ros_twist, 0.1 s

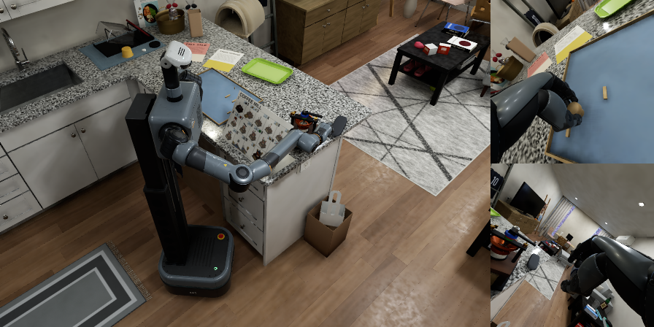R 712 106 284, 30 49 -82, 43 70 57, 40, tips 17 18 124, 26 75 125, 6 75 125, -13 40 66. L -135 841 53, 0 1 -100, -22 -97 -1, 23, tips 16 -25 123, 25 -64 125, 6 -64 125, -13 -41 59. Base. Camera 496 -1287 1494, -8 69 -71, 100 10 -2

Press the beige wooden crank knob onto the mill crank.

right_twist: {linear: {x: 0.000, y: 0.000, z: 0.000}, angular: {x: 0.00, y: 0.00, z: 0.00}}
right_gripper: {position: 0.041}
right_thumb: {thumb_x: 0.000, thumb_y: 0.000, thumb_z: 0.000}
right_index: {index_x: 0.000, index_y: 0.000, index_z: 0.000}
right_middle: {middle_x: 0.000, middle_y: 0.000, middle_z: 0.000}
right_ring: {ring_x: 0.000, ring_y: 0.000, ring_z: 0.000}
left_twist: {linear: {x: 0.047, y: -0.014, z: 0.149}, angular: {x: 0.00, y: 0.00, z: -0.04}}
left_gripper: {position: 0.008}
left_thumb: {thumb_x: 0.000, thumb_y: 0.000, thumb_z: 0.000}
left_index: {index_x: 0.000, index_y: 0.000, index_z: 0.000}
left_middle: {middle_x: 0.000, middle_y: 0.000, middle_z: 0.000}
left_ring: {ring_x: 0.000, ring_y: 0.000, ring_z: 0.000}
cmd_vel: {linear: {x: 0.000, y: 0.000}, angular: {z: 0.00}}
